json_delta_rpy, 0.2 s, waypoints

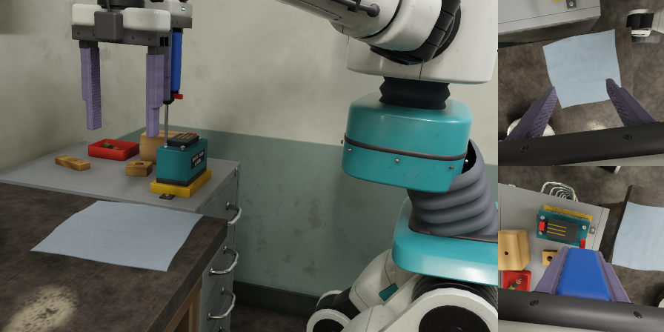R 472 106 202, 1 0 -100, -24 97 0, 42. L 424 302 178, 0 0 -100, -99 -17 0, 84. Base. Camera -1 836 329, 36 -89 -29, -92 -40 7

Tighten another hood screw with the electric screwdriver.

{"right": {"position": {"x": 0.1, "y": 0.0, "z": -11.0}, "rotation": {"roll": -0.2, "pitch": 0.4, "yaw": -0.2}, "grip": 0.25}, "left": {"position": {"x": 0.8, "y": 0.2, "z": -0.5}, "rotation": {"roll": 0.0, "pitch": 0.1, "yaw": 0.0}}}
